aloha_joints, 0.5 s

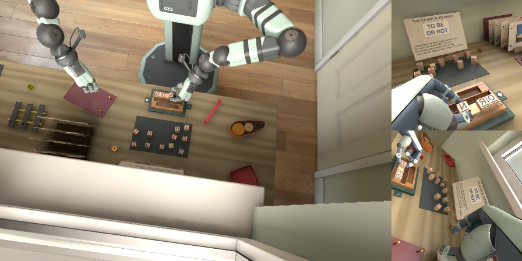R joints 158 47 22 109 23 -29 -73, 494 -240 178, 4 0 -100, 65 76 3, 12, tips 13 22 104, 13 57 105, 5 36 62, -8 34 55. L joints 110 42 57 135 28 37 3, 421 24 47, -2 -65 -76, -100 -5 8, 6, tips 14 -26 104, 14 -51 105, 6 -38 52, -9 -36 47. Torso joints 588. Base. Camera 857 101 1026, -30 4 -95, -14 99 8
[1.927, 0.726, 1.001, 2.362, 0.481, 0.639, 0.058, 0.08, 0.014, -0.026, 0.104, 0.014, -0.051, 0.105, 0.006, -0.038, 0.052, -0.009, -0.036, 0.047, 2.756, 0.819, 0.376, 1.897, 0.405, -0.511, -1.278, 0.15, 0.013, 0.022, 0.104, 0.013, 0.057, 0.105, 0.005, 0.036, 0.062, -0.008, 0.034, 0.055, 0.588, 0.000, 0.000, 0.000]

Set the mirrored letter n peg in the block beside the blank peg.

[1.900, 0.722, 0.992, 2.354, 0.455, 0.656, 0.028, 0.00, 0.015, -0.036, 0.101, 0.015, -0.041, 0.101, 0.006, -0.038, 0.052, -0.009, -0.036, 0.047, 2.757, 0.819, 0.375, 1.897, 0.406, -0.510, -1.278, 0.15, 0.013, 0.021, 0.104, 0.013, 0.056, 0.105, 0.005, 0.036, 0.062, -0.008, 0.034, 0.055, 0.588, 0.000, 0.000, 0.000]
